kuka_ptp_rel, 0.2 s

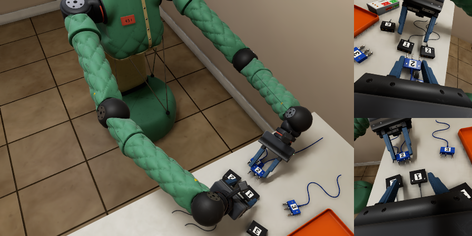R joints 77 12 -37 34 -88 95 -78, 1082 -115 44, -8 78 -61, 99 11 0, 76. L joints 67 13 -39 60 -94 75 -49, 1050 -17 44, 16 -81 -57, -98 -20 0, 44. Torso joints 445. Camera 1292 -492 915, -52 33 -79, 54 84 -1

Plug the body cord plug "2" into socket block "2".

R: PTP_REL {A1 -1.99, A2 2.10, A3 0.73, A4 5.77, A5 1.36, A6 2.53, A7 1.54}
R: GRIP(79.0)
L: PTP_REL {A1 -3.91, A2 2.78, A3 -0.12, A4 10.86, A5 -5.17, A6 -3.60, A7 10.69}
L: GRIP(34.3)
